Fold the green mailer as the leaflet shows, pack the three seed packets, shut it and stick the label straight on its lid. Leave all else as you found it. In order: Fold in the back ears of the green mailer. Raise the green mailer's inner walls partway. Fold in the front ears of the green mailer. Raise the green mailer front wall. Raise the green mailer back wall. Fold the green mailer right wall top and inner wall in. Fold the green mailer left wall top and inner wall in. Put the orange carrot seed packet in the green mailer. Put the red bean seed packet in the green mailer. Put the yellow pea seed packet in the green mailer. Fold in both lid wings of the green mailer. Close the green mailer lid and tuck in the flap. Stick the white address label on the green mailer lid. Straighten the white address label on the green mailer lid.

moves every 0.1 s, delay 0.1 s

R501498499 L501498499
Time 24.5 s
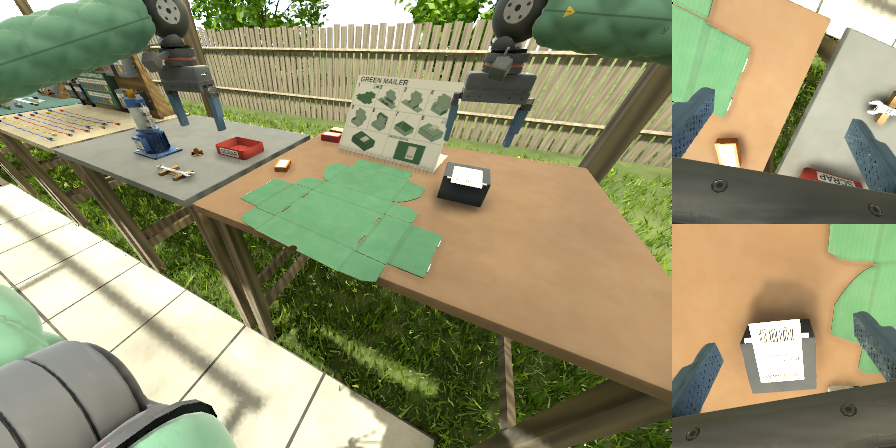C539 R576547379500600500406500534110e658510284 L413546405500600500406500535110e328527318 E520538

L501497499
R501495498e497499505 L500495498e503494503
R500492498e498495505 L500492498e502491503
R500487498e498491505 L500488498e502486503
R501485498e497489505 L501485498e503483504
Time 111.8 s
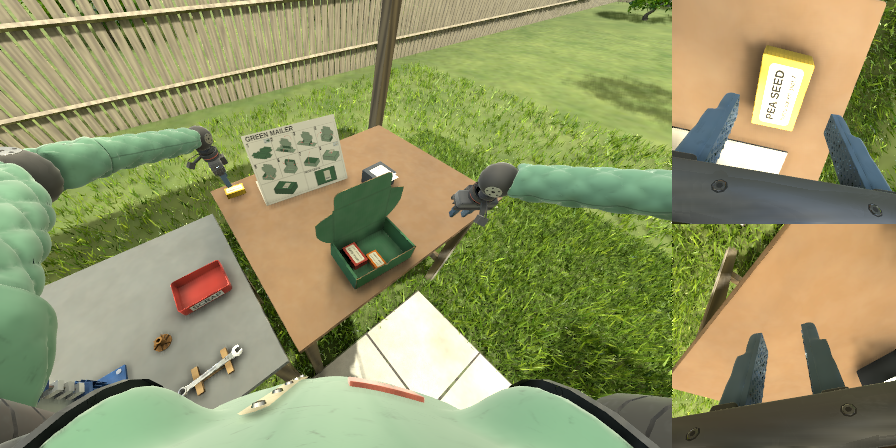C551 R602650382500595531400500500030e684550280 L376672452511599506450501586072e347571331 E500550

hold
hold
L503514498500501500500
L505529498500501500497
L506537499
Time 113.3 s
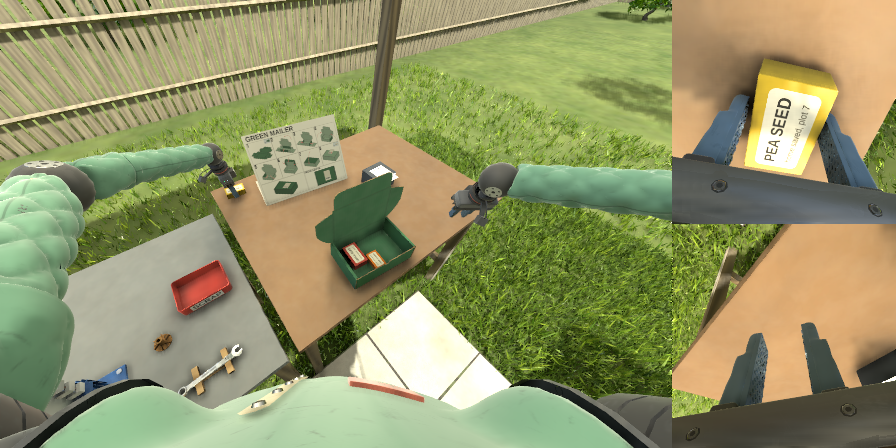C551 R602650382500595531400500500030e684550280 L379689453510599506451500587058e353581335 E500550

hold
L499498499500500500497
hold
L500499499500500500497
hold
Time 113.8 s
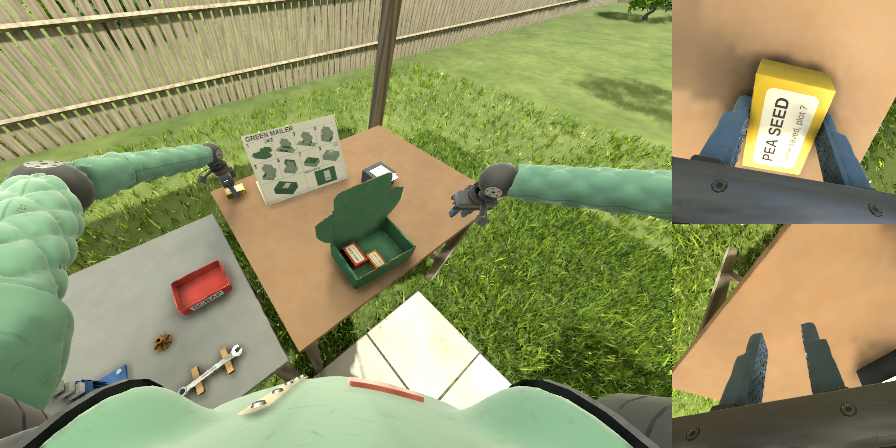C551 R602650382500595531400500500030e684550280 L379689453510599506451500587052e353581335 E500550

L500499499500500500497
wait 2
L499495498
L498479497
L497462494
L503456484e485478492
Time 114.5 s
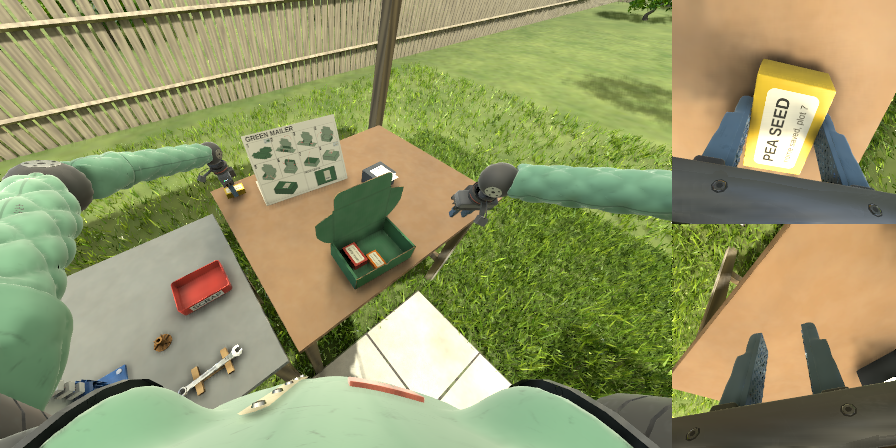C551 R602651382500595531400500500030e684550279 L379687452510599506451500587049e352579334 E500550

L512463472e482480489
L519468465e481480485
L521471464
L521472463
L519475465
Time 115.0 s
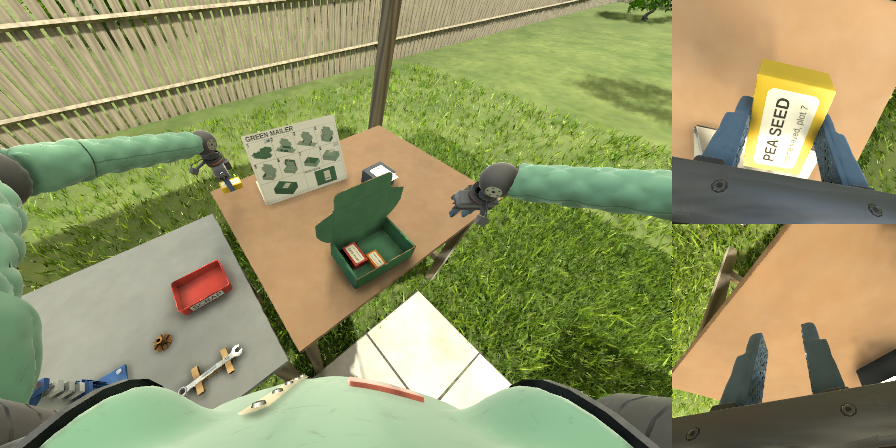C551 R602650382500595531400500500030e684550280 L385668440510599506451499587049e339566324 E500550

L513483477
hold
hold
hold
hold
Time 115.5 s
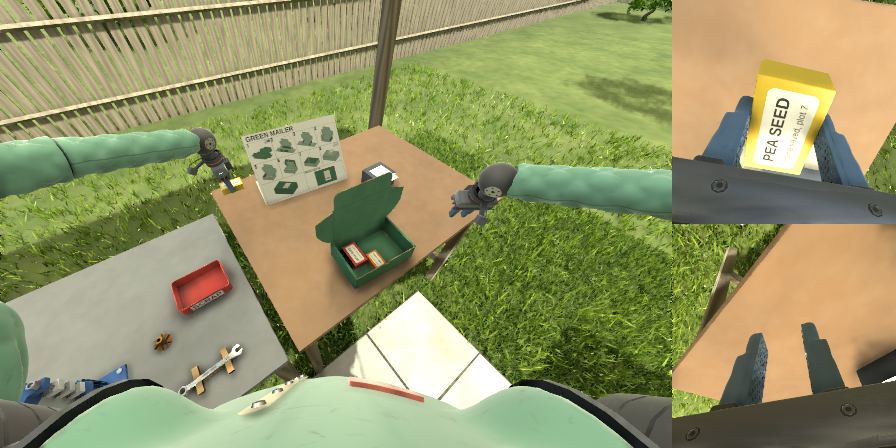C551 R602650382500595531400500500030e684550280 L390662431510599506451500587049e334563319 E500550

B499497502
B498491505
L500497498 B497484510
B495478514
B493471518
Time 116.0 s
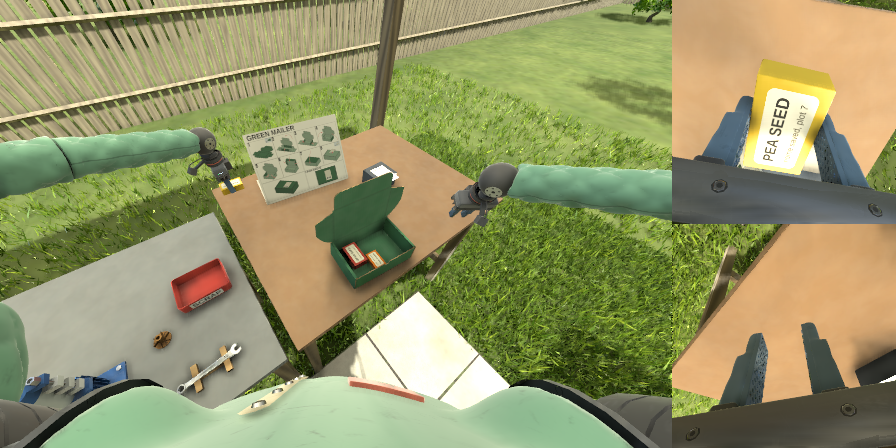C551 R602650382500595531400500500030e686550280 L391662430511599506451500587049e335563318 E500550

B492465521
B492460524
B491454528
B490451531
B489447533
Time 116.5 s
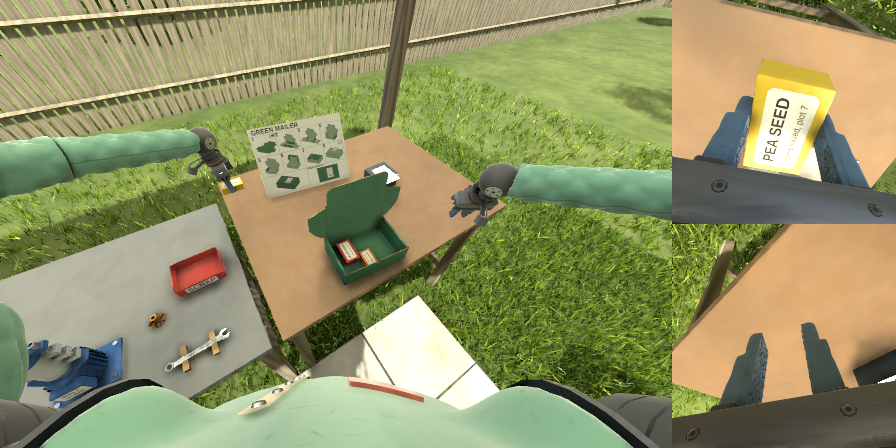C551 R602650382500595531400500500030e685550280 L391662431510599506451500587049e334563319 E500550

B488443535
B488440537
B487438538
B487437539
B487435540
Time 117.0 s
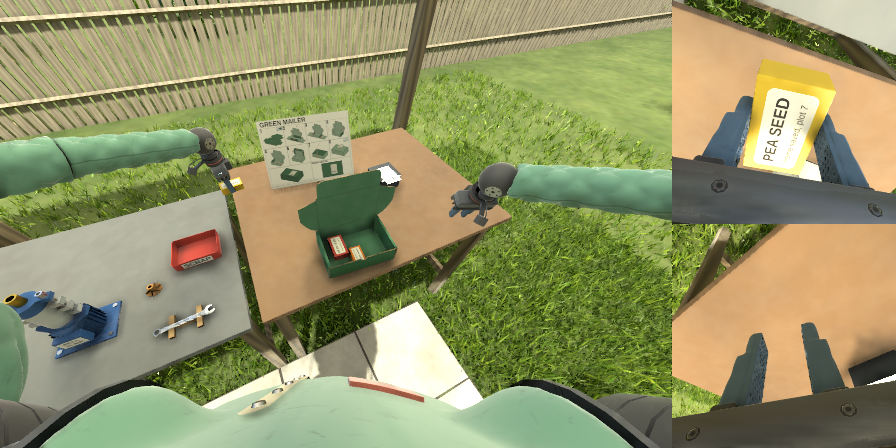C551 R602650382500595531400500500030e685550280 L390662431510599506451500587049e334563319 E500550

B488436539
B487436538
B488439538
B488440537
B489444535
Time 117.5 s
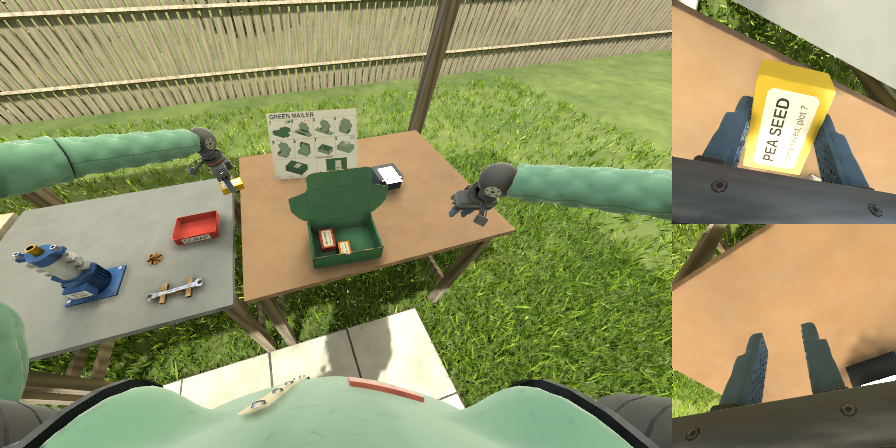C551 R602651382500595531400500500030e684550280 L390662431510599506451500587049e333563319 E500550

B489449531
B490453529
B491456527
B492464523
B493469520
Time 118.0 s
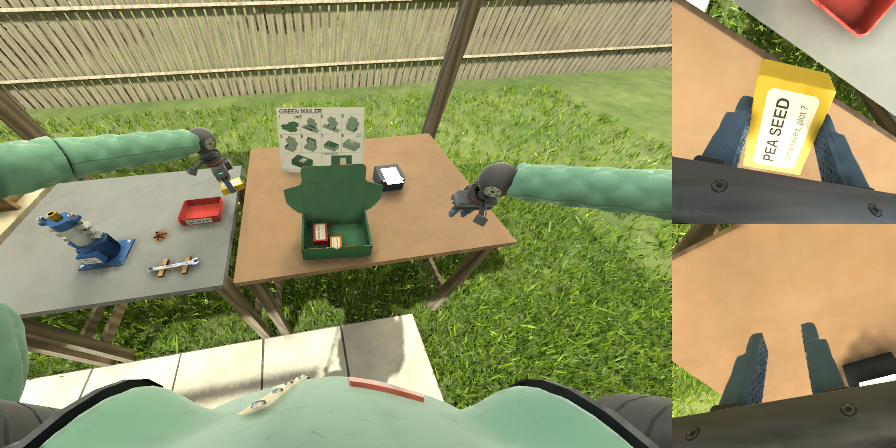C551 R601650382500595531400500500030e684550281 L390662431510599506451500587049e333563319 E500550

B495475515
B496481512
B497488508
hold
hold
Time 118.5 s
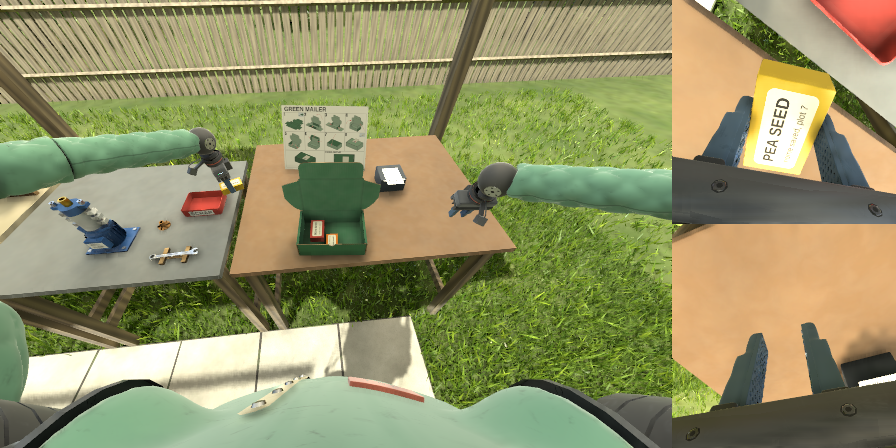C551 R601651382500595531400500500030e683550281 L390662431510599506451500587049e333563319 E500550

hold
hold
hold
hold
R482494506503489502500 L517497484500495500500
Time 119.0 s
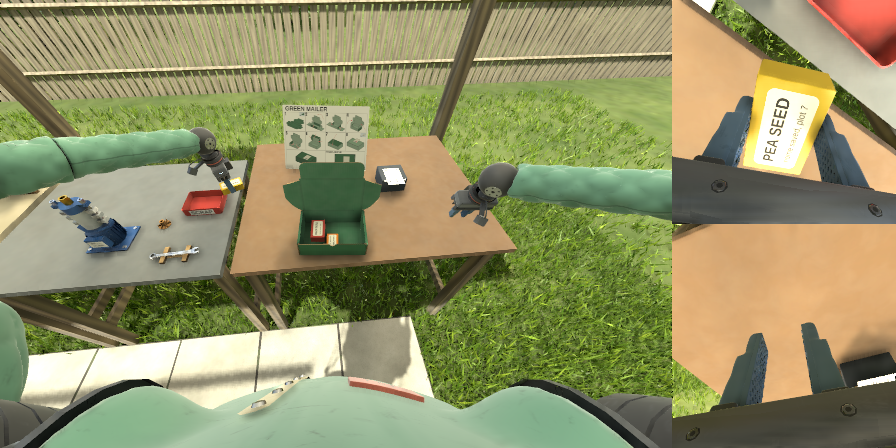C551 R602650382500595531400500500030e685550280 L391662431510599506451500587049e334563319 E500550

R462490513506478504503 L533497470500490500500
R451488516508472505500e487497529 L541498462500488500500
R452488516508472505505e486495530 L541499463500488500500e501500501
R452487517508472505500e485496531 L541499463500488500500e504499505
R453489516507473505500e484496532 L541499465500488499500e505499506
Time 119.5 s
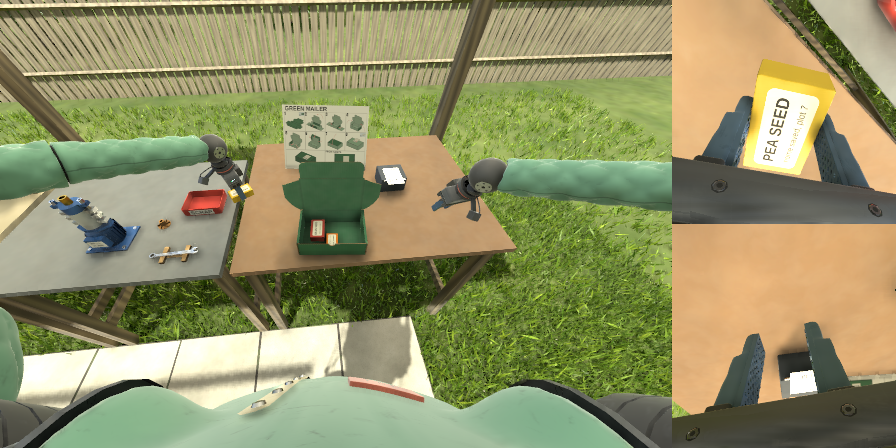C551 R585646388482591537406496466035e681549288 L405662417509599507438500578049e331562316 E500550

R453489517507473506500e482497534 L542500464500487499500e506504507
R453487517508473506503e480496535 L542500464500487500500e508505509
R453488517508473506500 L542500464500488500500e510503512
R453488516508472505500 L543500465500488500500
R453488516508472505500 L544498466500488499500
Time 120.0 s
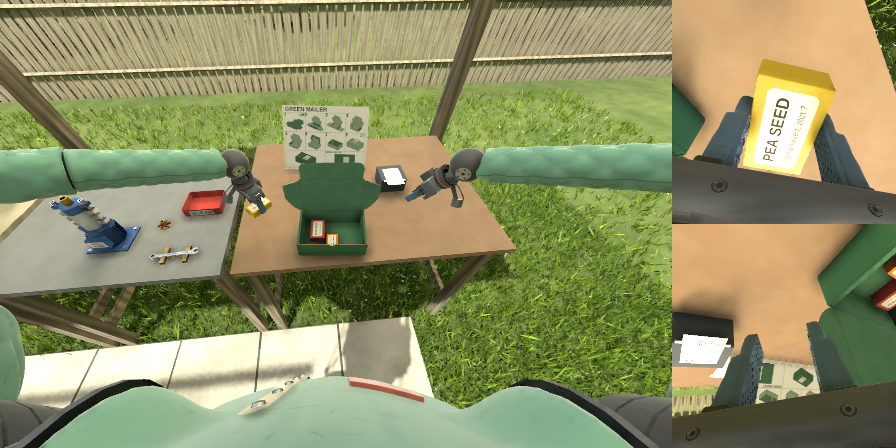C551 R561642397457584533433495426038e674547302 L426663400507599509422499563049e332562317 E500550

R456488515507474505500 L546497469500488499500
R470493509505483504500 L548497475500488500500e525508526
R488496503503493502503 L552496481500488500500e532508532
L553496487500488500500e536509534
L555497491500487499500e540511535
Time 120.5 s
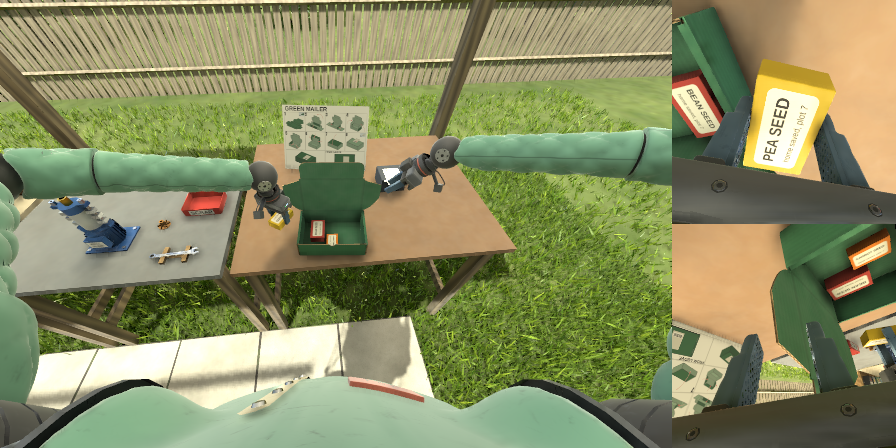C551 R544638404441578523463500407038e667551312 L451662386505599511411499545049e341564326 E500550

L554498496500488499500e543510535
L554499500500488500500e546511535
L553500504500488500500e550513534
L552501505500488500500e550513531
L553502505500488499500e550514528
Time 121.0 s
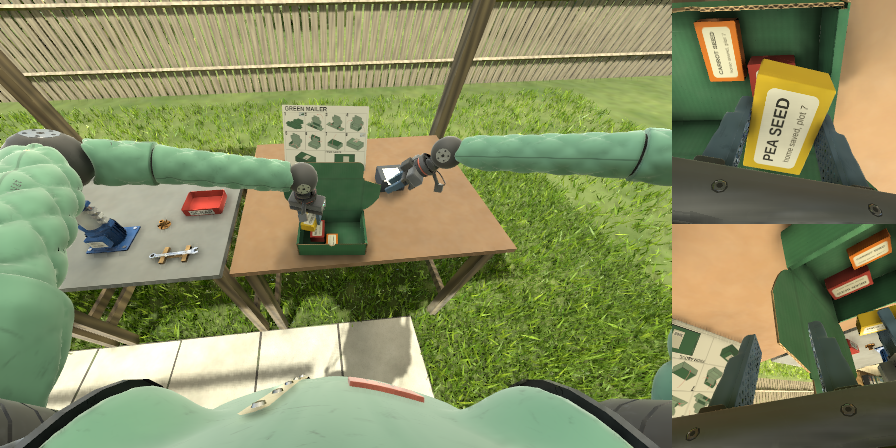C551 R544638404441577523463500407041e666551312 L478662385502599512403499524049e361569343 E500550

L554502506500488499500e552515526
L553503507501488499500e554514524
L548503507501489500500
R498498498 L531502504500492500500
L511500501
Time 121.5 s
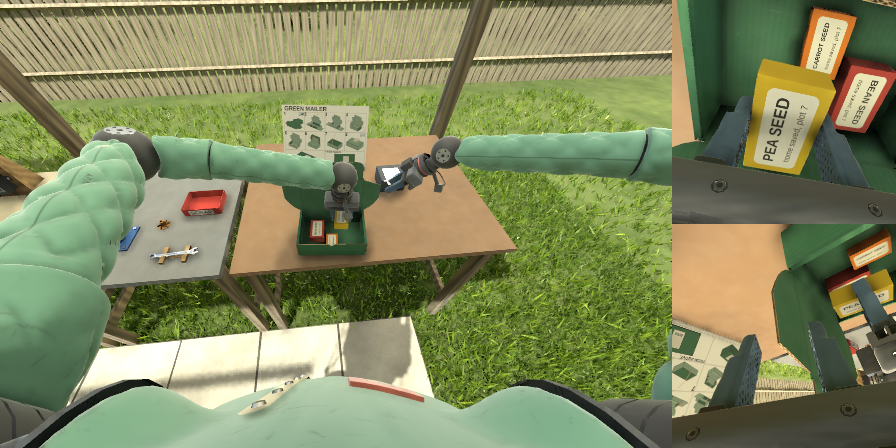C551 R544638403441577523463500407041e666551312 L505664388500599512400500503049e386574355 E500550

L499498499
hold
hold
hold
hold
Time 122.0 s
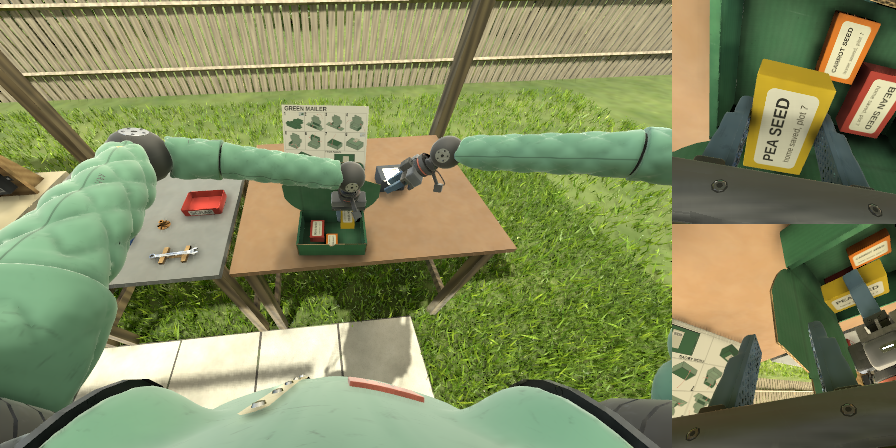C551 R543637403441577524463500407041e666550312 L508664389500599512400500500049e389575356 E500550

L499498498
hold
hold
hold
L499498499
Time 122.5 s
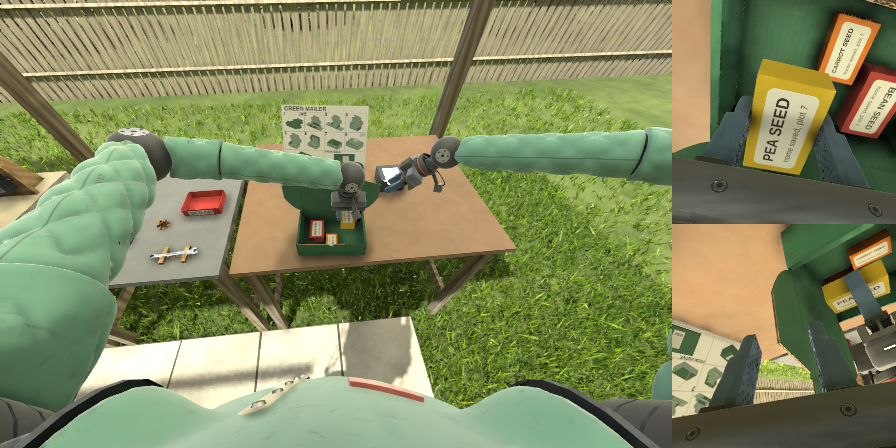C551 R543638403441577523463500407041e665551312 L508664388500599512400500500049e388575356 E500550

L499510502501500500500
L498532506
L498548507e513528499
L498549506e515527499
L499539503
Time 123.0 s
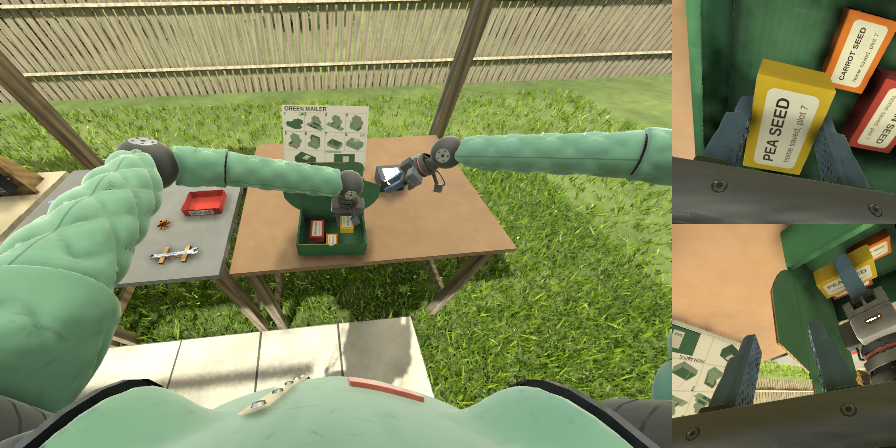C551 R543638403441577524463500407041e665551312 L508676391500599512400500500049e390581356 E500550

L499525500
L499512499
hold
L499499498501501500511
hold
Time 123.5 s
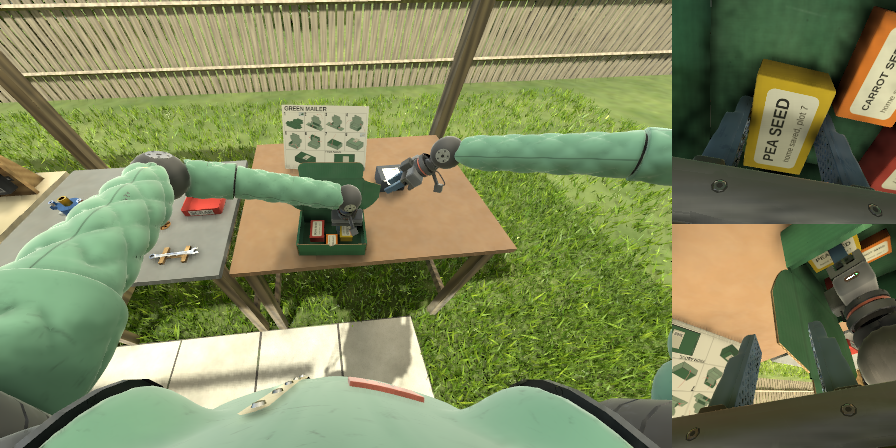C551 R543638403441577524463500407041e665551312 L508688392500599512400500500049e393588355 E500550

L499499499500500500500
hold
hold
hold
L499490499
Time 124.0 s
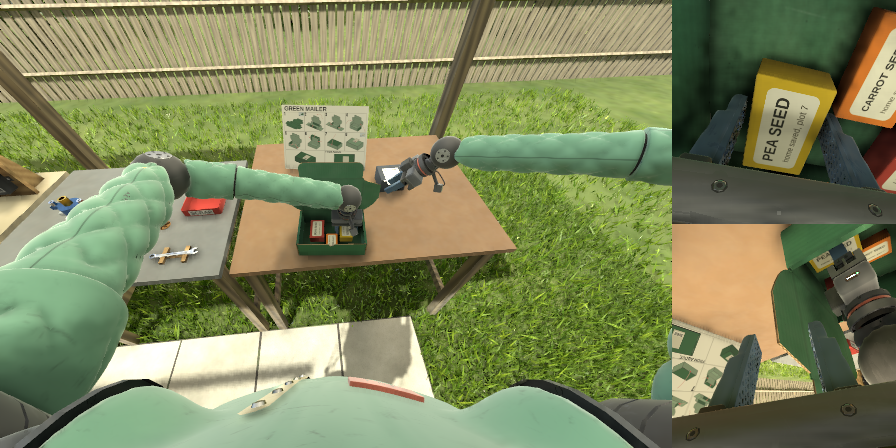C551 R543638403441577523463500407041e665551312 L508689392500599512400500500060e393588355 E500550

L499477499
L499462498e498482504
L499453496e497476505
L497452495500502500500e494477503
L492460493500505500500e490481500
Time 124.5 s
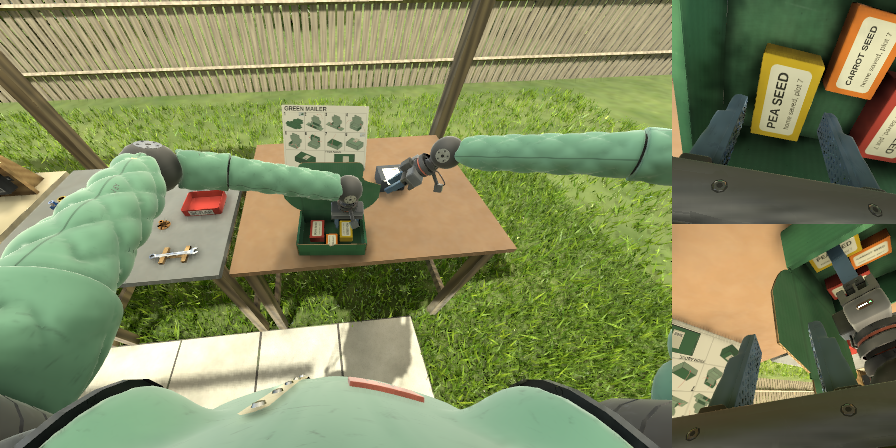C551 R543638403441577523463500407041e666551312 L507675391500599513400500500060e390581355 E500550

L481465492501510499497e479481495
L469468491502516498500e467480489
L461469490502521498500e457480483
L459468490502522498497e458478481
L459468491502523498500
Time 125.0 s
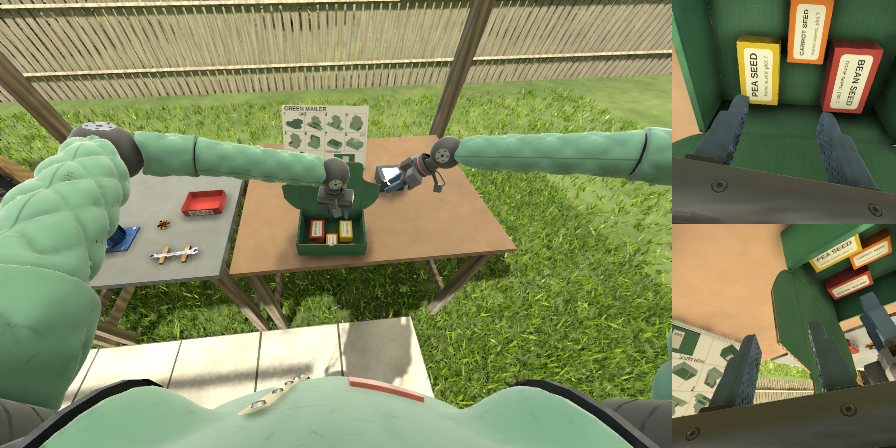C551 R543638403441577523463500407041e665551312 L497658388505599515402501522057e375569351 E500550

L460468494503523499497
L460470497503522499500
L459469502502522498497
L458469508502523498500e465482473
L459470513502523498497
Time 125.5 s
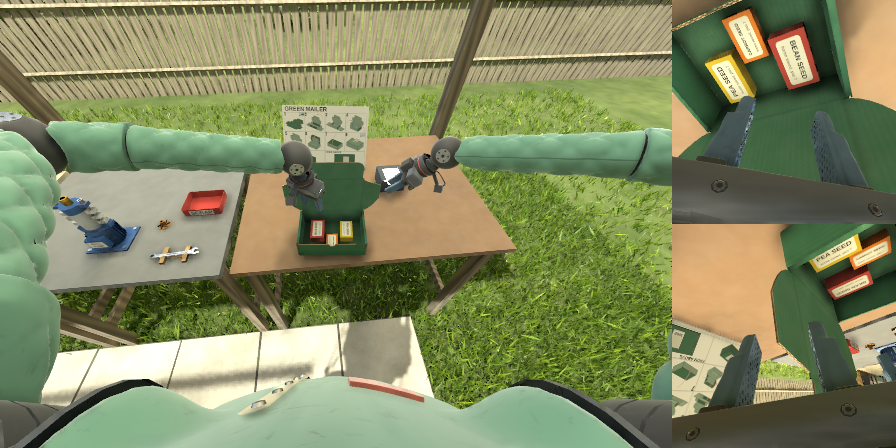C551 R544638403441577524463500407041e666551312 L476642386514598516419502558048e352559337 E500550

Re494500507 L461473519503523498500e485493487
L463477525503522499500e481494482
L465485530503522498497e487498488
L467494535503522498500e494503494
L475500529502518499500
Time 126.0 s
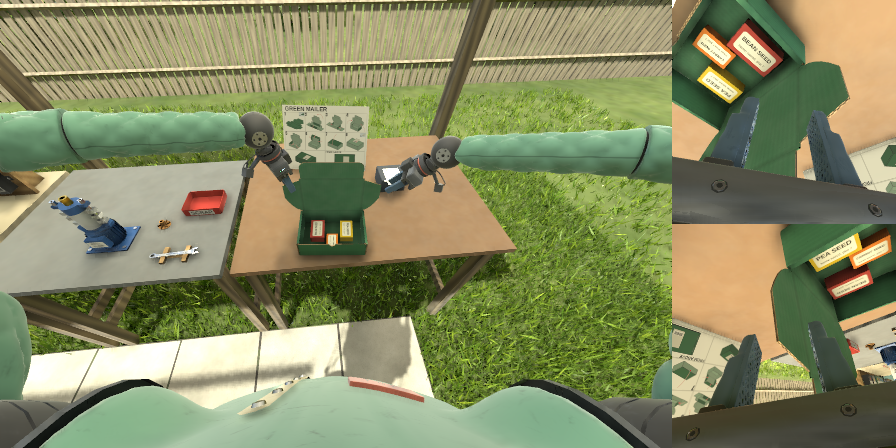C551 R544638404441577524463500407041e666550313 L458630397523596513448501586042e339552325 E500550

L489499515
L498498503501503500500
L501498498
L500498498500500500497
L500498498500499500497
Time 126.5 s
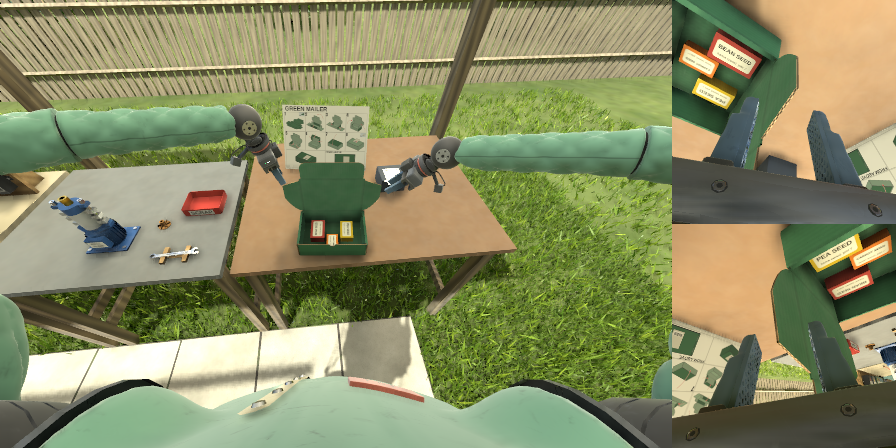C551 R544638403441577523463500407041e666550312 L451630405526596510463500593042e337553323 E500550

L499499499
hold
hold
R491510502 L504513500
R483521505 L508527501
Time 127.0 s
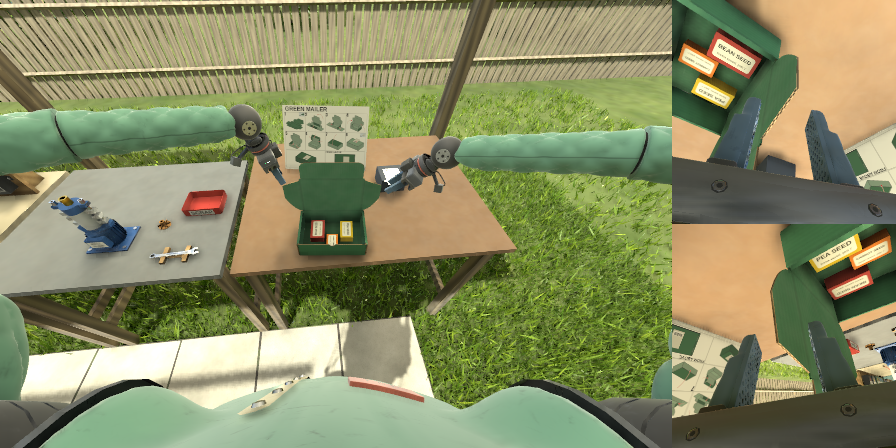C551 R544638403441577523463500407041e666550312 L451630405526596511462500593039e337553323 E500550

R477529507 L509536502
R478526507500502499483 L508532503500499500485e516515515
R486515500500508499500 L505519498500492500500
R494504492500515500473e493498508 L503505492501485500475
R498498486500520500500 L501499487501480500500
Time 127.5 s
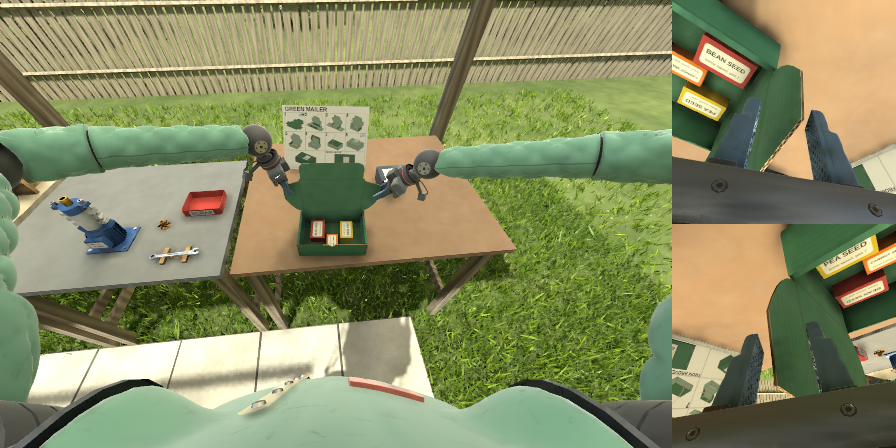C551 R535650406443578525459500409026e658553321 L455645406526596511459501591038e342560327 E500550

R497497484500521500500e505531493 L503497487500479500500e502500503
R494498485500523500494e505545492 L505497488500477500494
R492501485500526500500e500547496 L508499488500474500500
R490499488500528500500e492534505 L508500489500472500500
R486500487500529500500 L511500489500472500500
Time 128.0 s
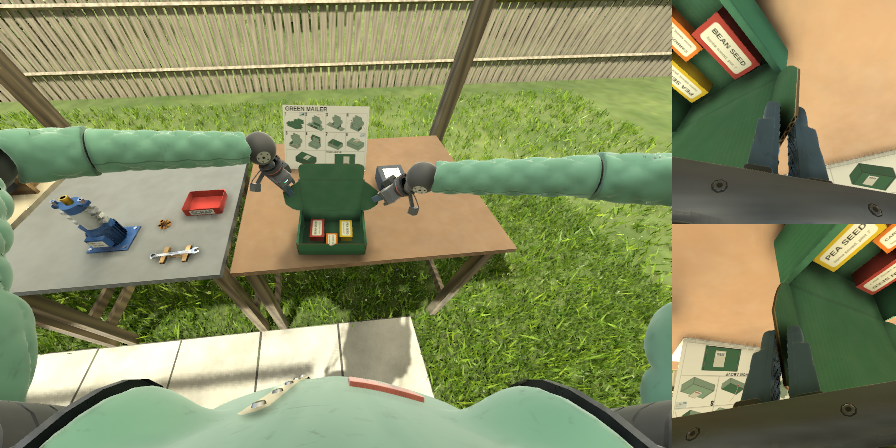C551 R533649400457578545428500431007e661565318 L457644401519596520427500569009e341558327 E500550

R484499488501530501495 L513499489501471500495
R483499489503531501500 L514499489502469500492
R487501490505533501500e468532524 L511500489505468499500
R488504488510530502500e467533522 L511503487510471498500
R490507486515524502500 L509506484515476498500
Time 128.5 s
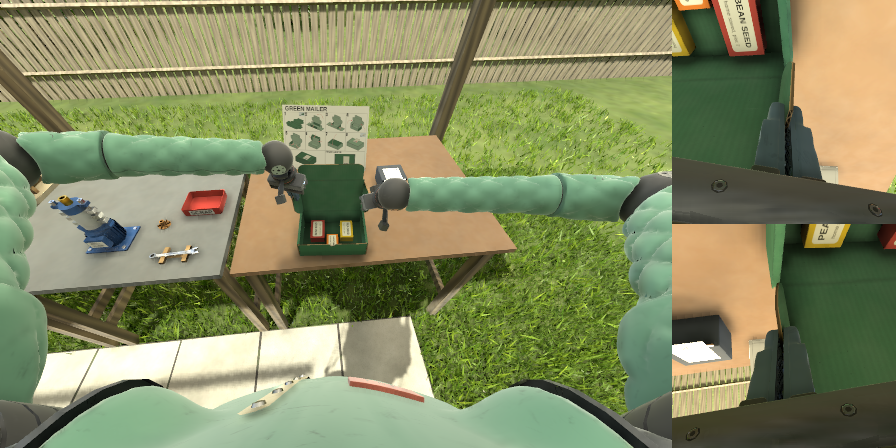C551 R526650395485576563403500477002e652581324 L463645396506595530403499523002e346562332 E500550

R493509484519516502500 L506509481519484498500
R496511484521509502500 L503511480521491498500e502523498
R499513484522504501500 L501513481522496498500
R500513486521501500500e493526494 L501514482521499499500
R501511489517499499500 L500512486517501500500
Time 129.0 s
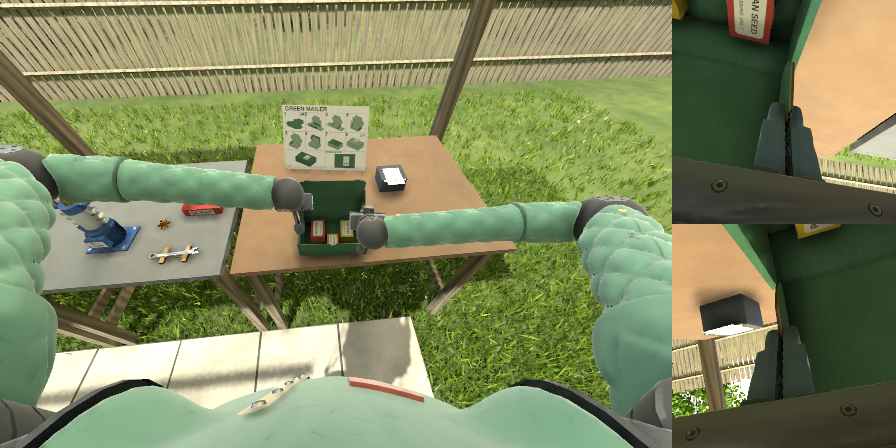C551 R523655388501551586400498502002e644599326 L466650388499580560400501497002e348572331 E500550

R501508493512499499500 L500509490512502500500
R500503497506500499500 L500504495506501500500
R500500499
hold
hold
